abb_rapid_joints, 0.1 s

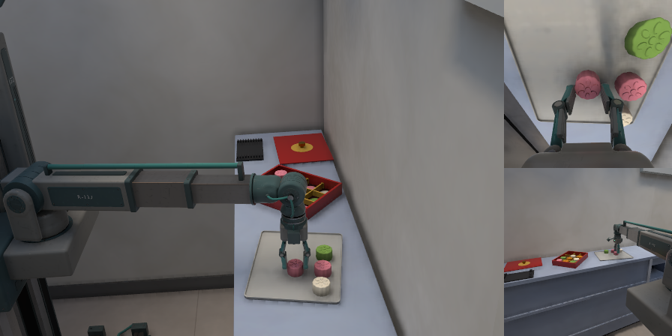R joints 13 92 139 139 0 -92 83, 770 -161 41, 0 0 -100, 99 -10 0, 43. Torso joints 600. Base. Camera 671 -1398 938, 0 90 -44, 100 -3 -6
MoveAbsJ [12.6,92.2,139.1,139.1,0.0,-92.2,83.4], vmax, fine, tool0;
g_MoveTo 42.8;
Set_torso [600.1];
Set_base [0.0,0.0,0.0];

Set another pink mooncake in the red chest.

MoveAbsJ [12.6,92.5,139.2,139.2,0.0,-92.5,83.4], vmax, fine, tool0;
g_MoveTo 40.6;
Set_base [0.0,-0.3,0.0];
